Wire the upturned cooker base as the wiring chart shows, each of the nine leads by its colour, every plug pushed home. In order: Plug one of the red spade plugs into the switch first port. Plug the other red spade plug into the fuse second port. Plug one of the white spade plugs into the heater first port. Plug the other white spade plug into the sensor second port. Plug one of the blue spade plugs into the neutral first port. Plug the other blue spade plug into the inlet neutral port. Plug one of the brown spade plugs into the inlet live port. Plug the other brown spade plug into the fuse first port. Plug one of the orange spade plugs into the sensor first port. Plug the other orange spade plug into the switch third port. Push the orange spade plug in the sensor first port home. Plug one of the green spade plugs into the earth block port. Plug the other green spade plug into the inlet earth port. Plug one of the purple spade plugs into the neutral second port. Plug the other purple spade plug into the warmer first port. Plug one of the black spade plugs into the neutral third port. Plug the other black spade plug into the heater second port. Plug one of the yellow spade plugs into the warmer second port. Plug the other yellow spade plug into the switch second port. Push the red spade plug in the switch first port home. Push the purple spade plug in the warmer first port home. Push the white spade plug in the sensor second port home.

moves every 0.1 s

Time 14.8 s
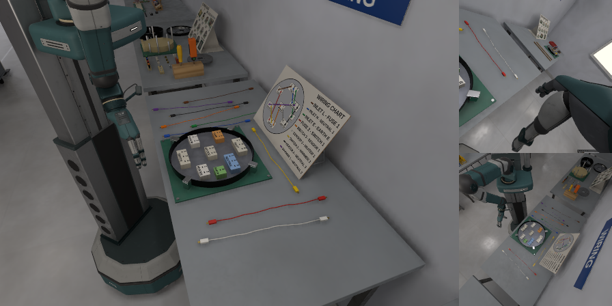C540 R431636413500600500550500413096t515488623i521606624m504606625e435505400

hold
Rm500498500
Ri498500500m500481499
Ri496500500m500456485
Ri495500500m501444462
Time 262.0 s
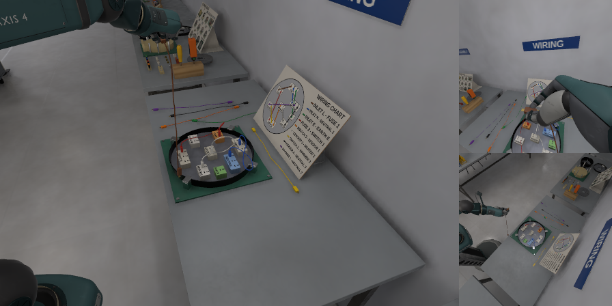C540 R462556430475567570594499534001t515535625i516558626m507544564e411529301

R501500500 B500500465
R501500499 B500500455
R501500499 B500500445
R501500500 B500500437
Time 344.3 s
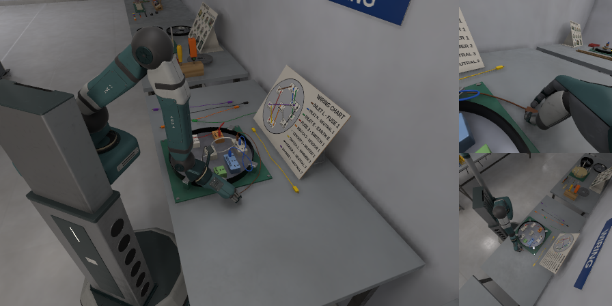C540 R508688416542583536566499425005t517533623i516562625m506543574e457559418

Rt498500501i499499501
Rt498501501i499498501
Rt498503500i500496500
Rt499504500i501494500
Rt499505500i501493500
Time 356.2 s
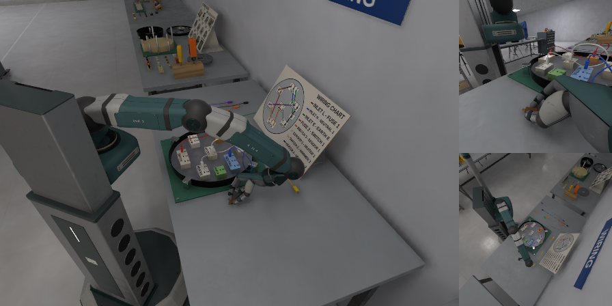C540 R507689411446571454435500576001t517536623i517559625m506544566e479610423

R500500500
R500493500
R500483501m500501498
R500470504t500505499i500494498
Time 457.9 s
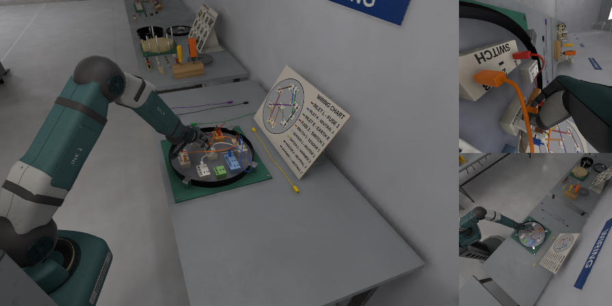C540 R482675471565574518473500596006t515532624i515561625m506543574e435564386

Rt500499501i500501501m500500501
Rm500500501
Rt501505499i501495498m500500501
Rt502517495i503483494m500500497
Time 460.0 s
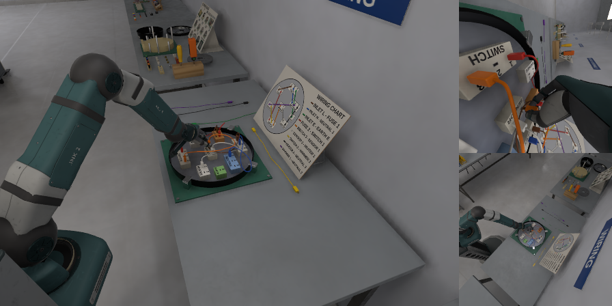C540 R482672471565574518473500596000t516537623i519559625m506545563e434562385

Rt504520492i501477490m500501500
R501499500
hold
hold
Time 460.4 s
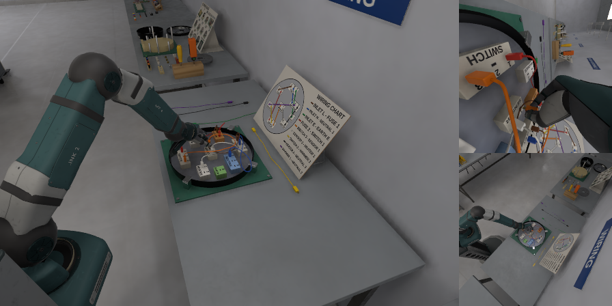C540 R482672471565574518473500596000t518537624i516558625m506545563e434562385

hold
hold
R501494500500500499500t501519492i504479491
R501487500500499498500t501518493i504481492
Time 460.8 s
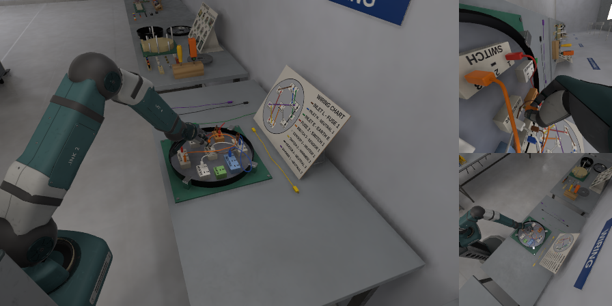C540 R482671471565574518473500596000t518537624i516558625m506545563e434561384

R502478500500498497500t500517493
R503473501500498496500
R503475501500498496500t500516494
R502482500t502516494
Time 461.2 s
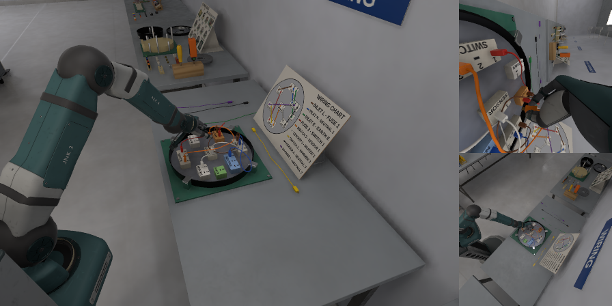C540 R483661471568571520470501596000t516537623i521558625m506545563e432556380

R501491500
R501497500500500499500t504515494
hold
Rt505515495
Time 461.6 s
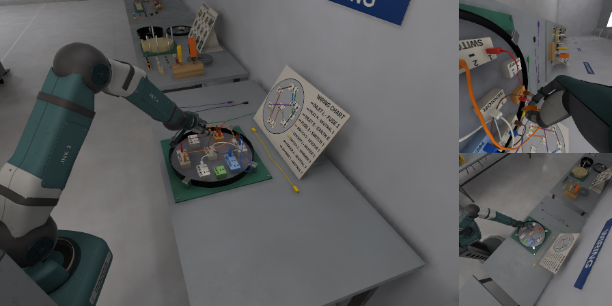C540 R484659471569570521470501595000t516536623i521558625m506545563e432555379

Ri498482492
hold
hold
Ri502484493
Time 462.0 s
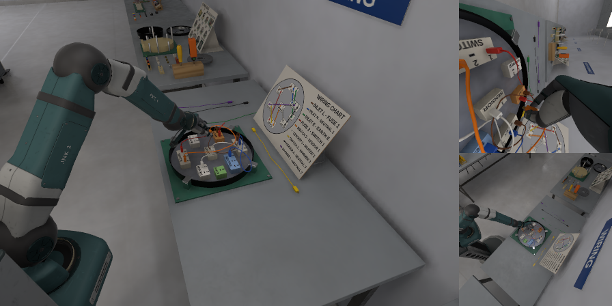C540 R484659471569570521470501595001t519535624i516557625m506545563e432555379

hold
hold
hold
Rt500517494
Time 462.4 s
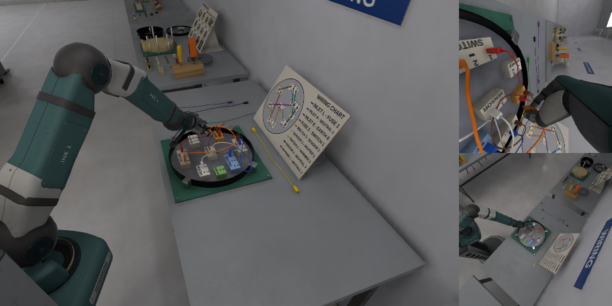C540 R484659471569570521470501595001t520535624i517557625m506545563e432555379

hold
hold
hold
R493508505498495496500t499517494
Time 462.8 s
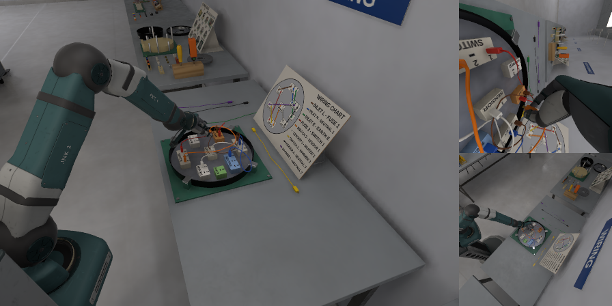C540 R484659471569570521470501595001t520535624i517557625m506545563e432555379

R487518510495491492500
R485526512495490491500
R488528510496491493500
R495527506
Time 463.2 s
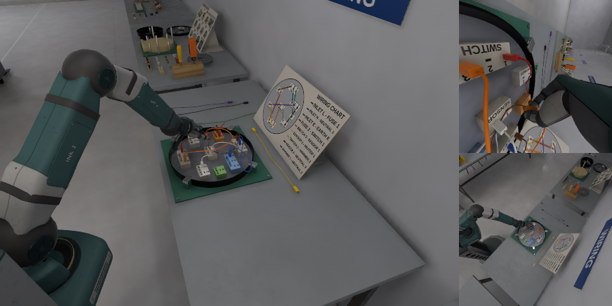C540 R479668476573564526459511590001t519535624i517557625m506545563e432561385

R502522503499499499500
R511513504500501500500
R516505505500502500500t498517494
R519500507500502500500
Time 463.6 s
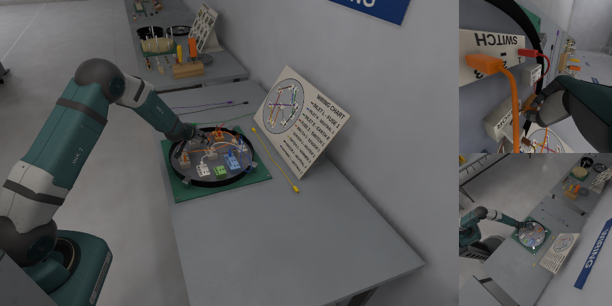C540 R483674477574563525459512590001t518535624i517558625m506545563e434566388

R517499506500502500500
R508496501
R497493496
R488492490500499500500
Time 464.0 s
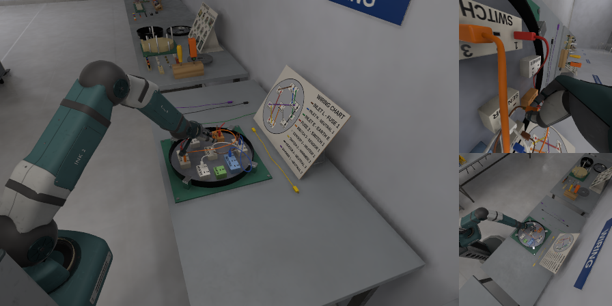C540 R486673478574563523461512591001t516535624i517558625m506545563e435567388

R485494486
R491498484
R498502486t502517494
R501502491
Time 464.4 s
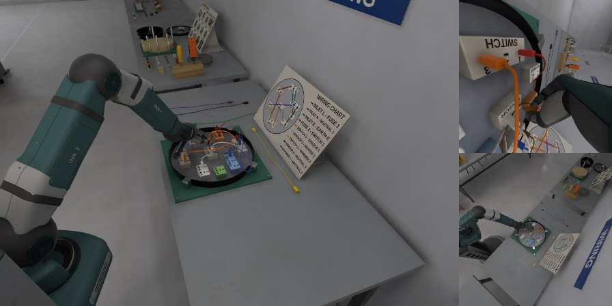C540 R482671472574563524460512591001t516535624i517558625m506545563e434562386

hold
hold
hold
hold
R497497508497504507500
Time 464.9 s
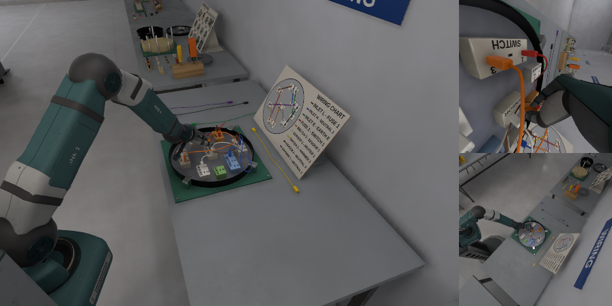C540 R482672471574563524460513591001t516535624i517558625m506545563e434562385

R494496515495506514500
R493501515496505511500
R496509511498502505500
R505508509
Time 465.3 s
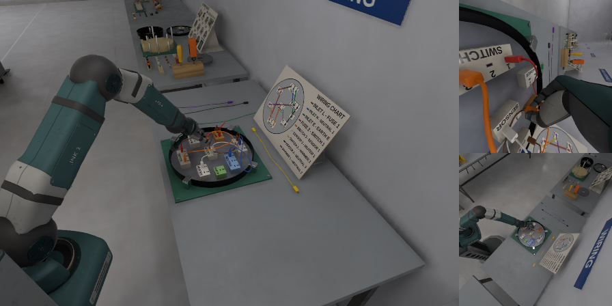C540 R480673476566574516464512593001t516535624i517558625m506545563e433564387

R514504508500502500500
R520501507500503500500
R521501506500503500500
R519503506
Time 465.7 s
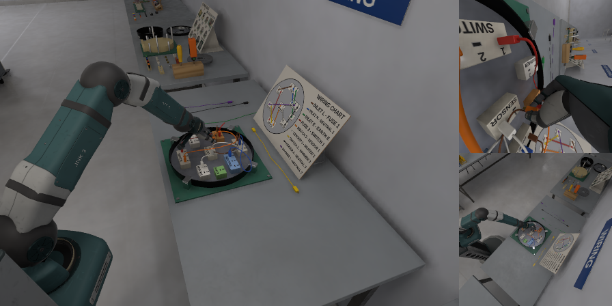C540 R487674479566574513467512594001t516535624i517558625m506545563e436568389

R515505505500502500500
R506507503
R498508501501499500500
R489506500
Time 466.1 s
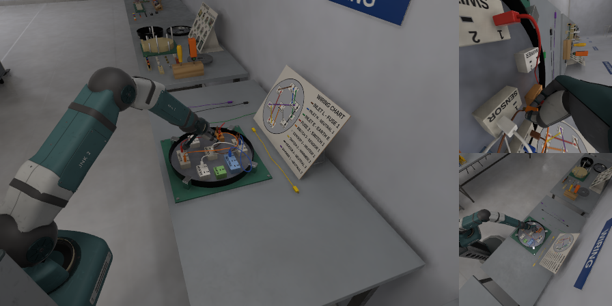C540 R490677481566574513468512594001t516535624i517558625m506545563e438572390

R485502500500497500500
R482497499500497500500
R482495496500497500500
R485488494
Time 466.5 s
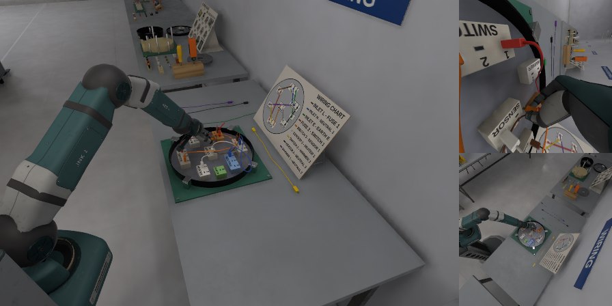C540 R484677480566574515465512593001t516535624i517558625m506545563e435569390

R490483491
R496485487
R500491484500501500500
R502496489
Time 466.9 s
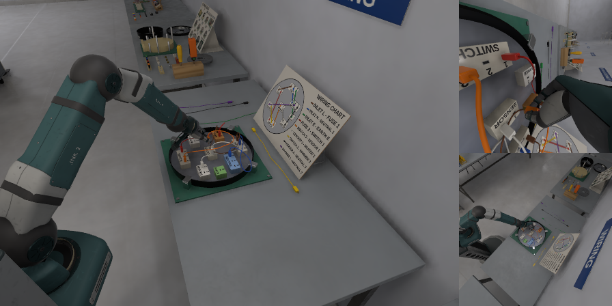C540 R481671475566574515465512593001t516535624i517558625m506545563e433563386

hold
hold
Rt501518493i502483493
hold
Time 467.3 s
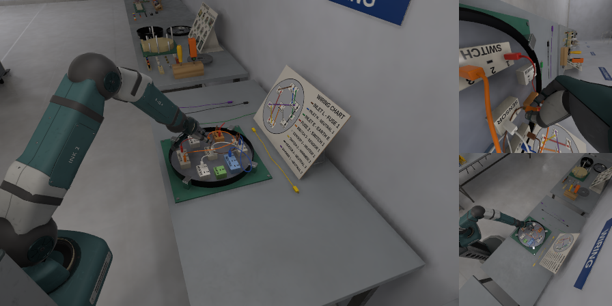C540 R481671474566574515465512593001t516535624i516558625m506545563e433562385

hold
hold
R498502505
R496504510499499500500
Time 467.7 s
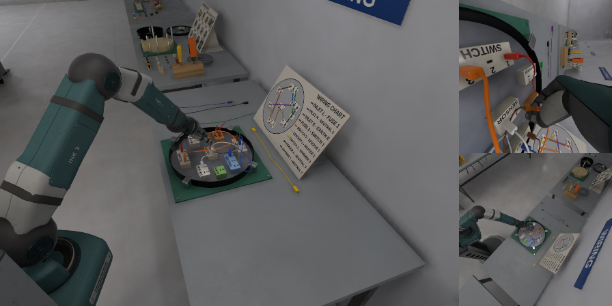C540 R481671475566574515465512593001t515536624i516558625m506545563e433563386

R498507510
R502509507500500500500
R508508504500501500500
R514504505500502500500
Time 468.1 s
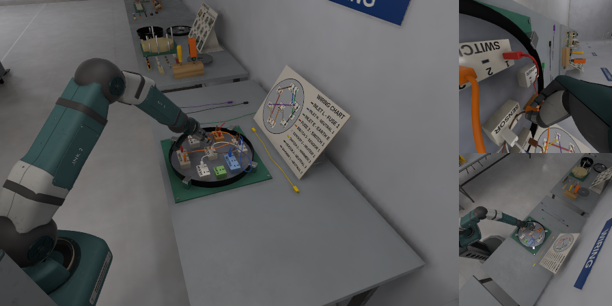C540 R482674478566574515465513593001t515536624i516558625m506545563e434566388

R519501505500502500500
R522500506500503500500
R523500506501503500500
R522501505500503500500
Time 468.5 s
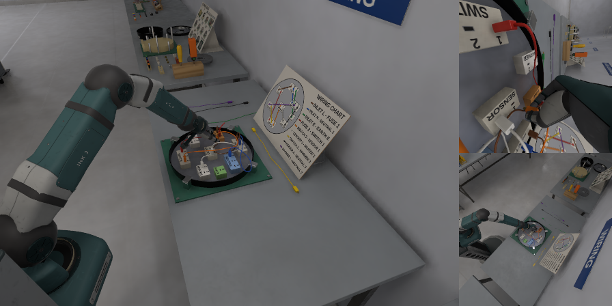C540 R491675480566574512468513594001t515536624i516558625m506545563e438570389

R518503504500502500500
R513505502
R507507501500501500500
R503507501
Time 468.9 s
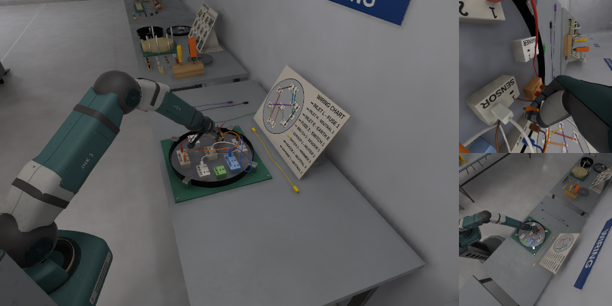C540 R496676481566574510471513595001t515536624i516558625m506545563e441574391

hold
R500501500
hold
hold
hold
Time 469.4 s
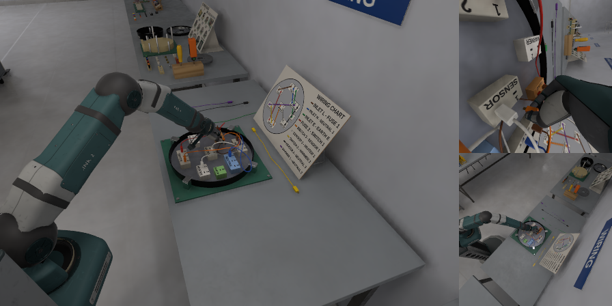C540 R496678481566574510471513595001t515536624i516558625m506545563e441575391

R494499499501499499500
R489497498501498499500
R487492497
R489487497500499500500
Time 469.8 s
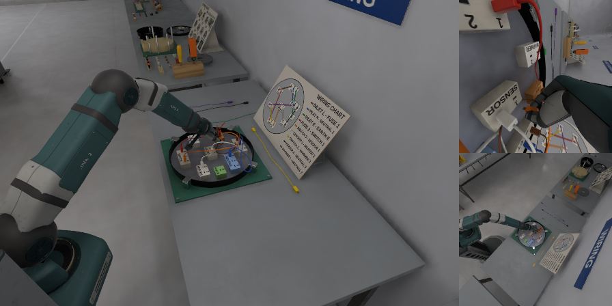C540 R493676481567573512469512594001t515536624i516558625m506545563e439572390

R489485495500499500500
R486486492500498500500
R482490488
R481496484500498500500
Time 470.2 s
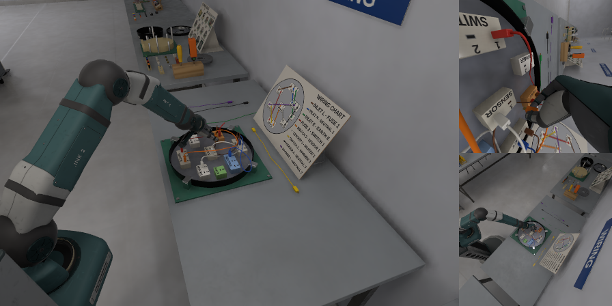C540 R487671478567573514467512594001t515536624i516558625m506545563e436566387

R486502483
R494505485
R499504491
hold
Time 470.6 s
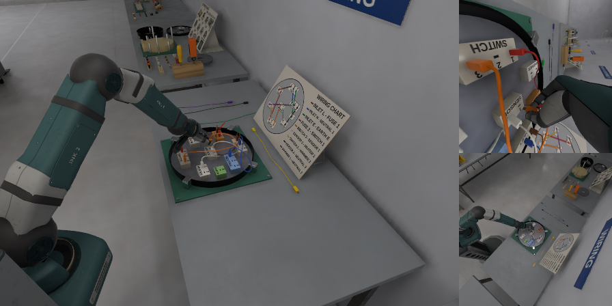C540 R483672472567573515466512593001t515536624i516558625m506545563e434562385

hold
hold
hold
R498504498508503500500
R497508496515504499500
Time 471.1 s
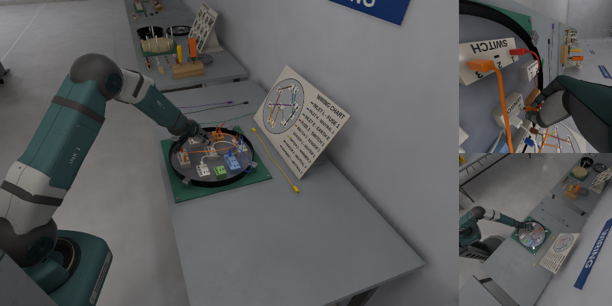C540 R483672472567573516468509594001t515536624i516558625m506545563e434562385

R497509497512503499500
R499508499
R500505500
hold
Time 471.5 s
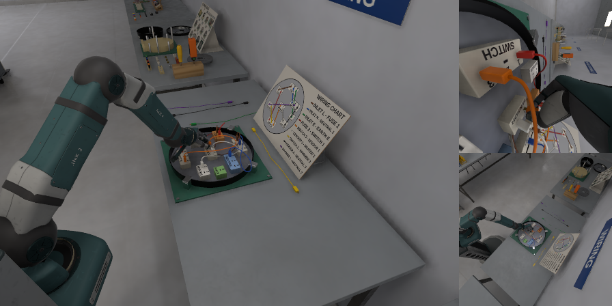C540 R482675471568570522471499596001t514536624i516558625m506545563e435564386

R500502500500500500500
hold
hold
R500503499502501501500t504519493i504481492
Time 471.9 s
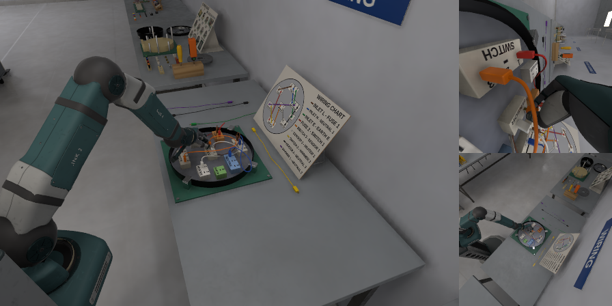C540 R482675471568570522471498596001t514536624i516558625m506545563e435564387

R500503498504502501500
R500505498505503502500t504520493i503480492
R501507498505504503500
R501508498505504504500t505519493i500479491
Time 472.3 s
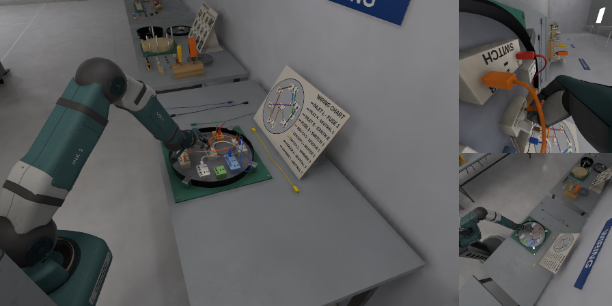C540 R482675471567570525474491596000t512537623i516559625m506545563e436565387

R501508499505503503500t507519493i504479491
R500509499504503503500
R500510498503502502500
Rt510516494i501478490
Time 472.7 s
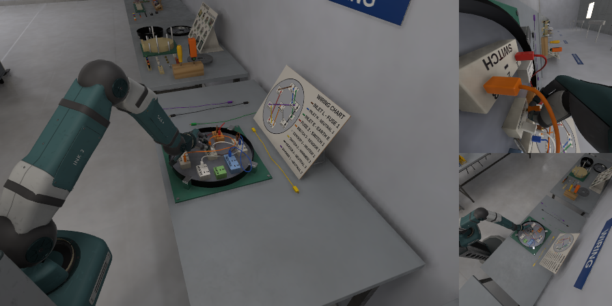C540 R482676471566570527478483596000t511539623i519559625m506545563e436567388

hold
R501506500499500501500i502479491
hold
Rt510518493
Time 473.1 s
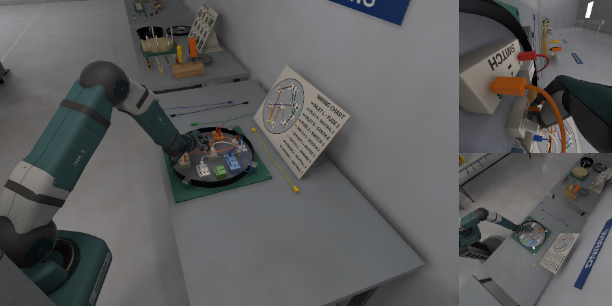C540 R482677471566570527479482596000t512537623i516559625m506545563e436567388

hold
hold
R500503500t505509497i501489496
R500502500t499500500i500499500
R500501500t500498500i500502500
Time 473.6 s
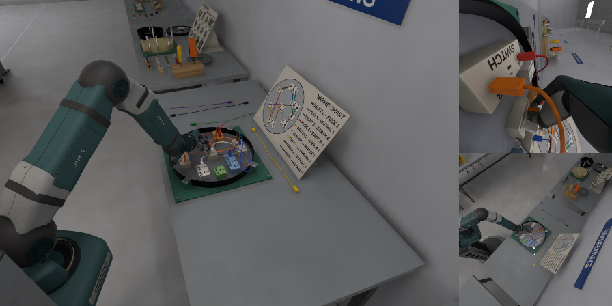C540 R482677471565571527479483596002t512536623i516560625m506545563e436567388

R500499500t500498500i500502500
R498496499
R494492498
R487483498500499501500
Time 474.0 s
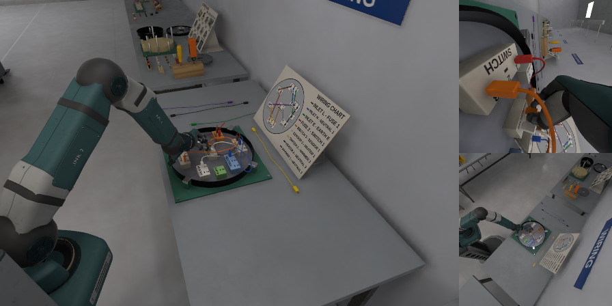C540 R481675470565571527478483596004t512534623i516561625m506545563e436565387

R483473498500498501500
R485464498499499503500t501499500m500499503
R491459500496501507500t502498501m500499504
R505463504490506513500t502497501i499501500m500499507
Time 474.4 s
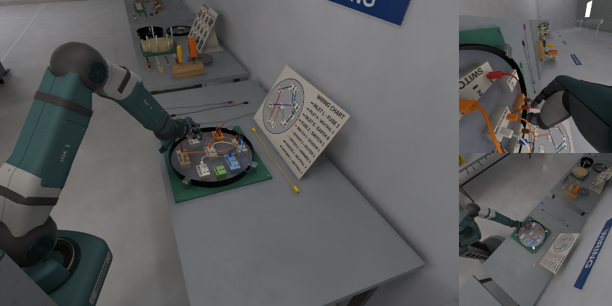C540 R475660470560576525480485597005t513533624i516561625m506544566e430555380

R518471507485510518500t502498501i500501500m500500504
R521482506485510517500m500500502
R516489503489508513500m500500502
R508495501494505507500
